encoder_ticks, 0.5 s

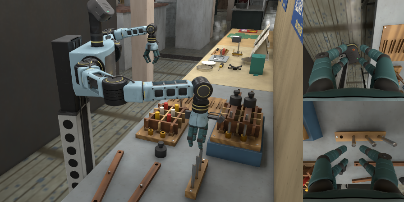R joints 92 54 -88 64 -90 93 -65, 559 -419 149, 0 1 -100, -28 -96 -1, 28, tips 19 -22 131, 19 22 131, -19 22 131, -19 -22 131. L joints 79 117 -65 120 -78 101 -16, 272 497 217, 0 0 -100, 94 -35 0, 28, tips 18 22 131, 19 -22 131, -19 -22 131, -19 21 131. Torso joints 684. Base. Camera 488 -1312 693, -11 91 -39, 99 12 0
3093,2666,1046,2773,1021,3110,1314,28,19,-22,131,19,22,131,-19,22,131,-19,-22,131,2947,3384,1309,3409,1158,3192,1866,28,18,22,131,19,-22,131,-19,-22,131,-19,21,131,684,0,0,2048

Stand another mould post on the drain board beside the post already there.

3068,2667,1040,2778,1015,3081,1319,28,19,-22,131,19,22,131,-19,21,131,-19,-21,131,2947,3384,1309,3408,1158,3192,1866,28,18,23,131,19,-22,131,-19,-22,131,-19,22,131,684,0,0,2048
